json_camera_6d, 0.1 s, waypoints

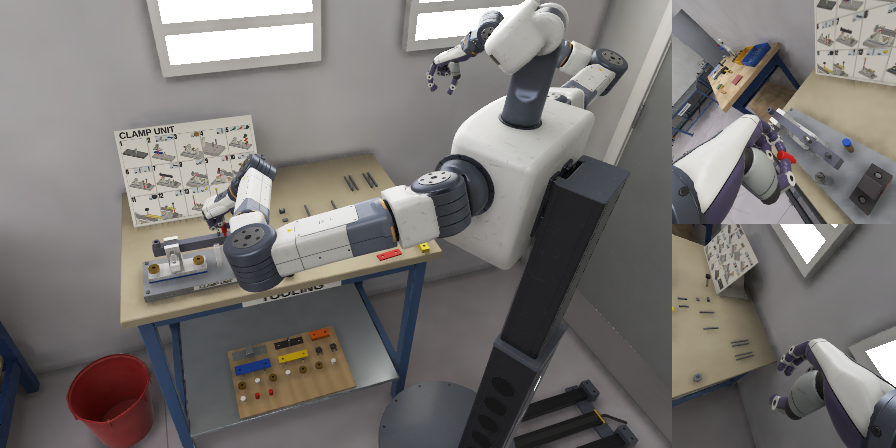R 322 -412 1506, -1 77 64, -85 -35 40, 36, tips 15 21 124, 24 72 125, 6 72 125, -10 40 66, -22 39 59. L -294 14 1292, -4 77 64, 100 8 -4, 3, tips 18 -34 106, 18 -58 108, 6 -45 63, -10 -43 56, -22 -42 51. Base. Camera 1015, 2 -77 -63
{"right": {"position": [0.322, -0.412, 1.506], "rotation": [-0.534, 0.535, -0.655, -0.845, -0.350, 0.404], "gripper": 0.036, "thumb": [0.015, 0.021, 0.124], "index": [0.024, 0.072, 0.125], "middle": [0.006, 0.072, 0.125], "ring": [-0.010, 0.040, 0.066], "little": [-0.022, 0.039, 0.059]}, "left": {"position": [-0.294, 0.014, 1.292], "rotation": [0.082, -0.638, 0.766, 0.996, 0.081, -0.039], "gripper": 0.003, "thumb": [0.018, -0.034, 0.106], "index": [0.018, -0.058, 0.108], "middle": [0.006, -0.045, 0.063], "ring": [-0.010, -0.043, 0.056], "little": [-0.022, -0.042, 0.051]}, "base": [0.000, 0.000, 0.000]}

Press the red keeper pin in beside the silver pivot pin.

{"right": {"position": [0.322, -0.413, 1.506], "rotation": [-0.534, 0.535, -0.655, -0.846, -0.349, 0.404], "gripper": 0.036, "thumb": [0.015, 0.021, 0.124], "index": [0.024, 0.072, 0.125], "middle": [0.007, 0.072, 0.125], "ring": [-0.010, 0.040, 0.065], "little": [-0.021, 0.039, 0.059]}, "left": {"position": [-0.403, 0.045, 1.269], "rotation": [0.052, -0.643, 0.764, 0.998, 0.067, -0.012], "gripper": 0.000, "thumb": [0.018, -0.038, 0.104], "index": [0.019, -0.052, 0.105], "middle": [0.007, -0.045, 0.063], "ring": [-0.010, -0.043, 0.056], "little": [-0.021, -0.041, 0.051]}, "base": [0.000, 0.000, 0.000]}
